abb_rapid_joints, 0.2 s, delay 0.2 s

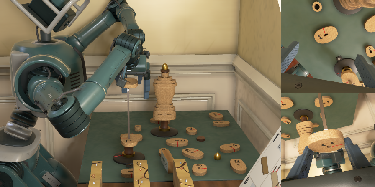R joints 80 72 -48 128 -50 74 -26, 315 -147 279, 2 73 -68, -100 3 0, 58. L joints 129 23 -110 116 -58 74 126, 339 48 182, 0 0 -100, 69 -72 0, 104. Torso joints 272. Base. Camera 300 -1601 644, 4 96 -27, 100 -4 0
T_ROB_R: MoveAbsJ [79.8,71.9,-48.3,128.4,-49.8,74.4,-26.3], vmax, fine, tool0;
T_ROB_R: g_MoveTo 58.3;
T_ROB_L: MoveAbsJ [128.7,23.3,-109.8,116.2,-58.3,73.5,125.8], vmax, fine, tool0;
T_ROB_L: g_MoveTo 104.3;
Set_torso [271.8];
Set_base [0.0,0.0,0.0];

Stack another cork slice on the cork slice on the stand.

T_ROB_R: MoveAbsJ [76.8,73.4,-49.1,130.1,-51.2,72.1,-28.5], vmax, fine, tool0;
T_ROB_R: g_MoveTo 55.0;
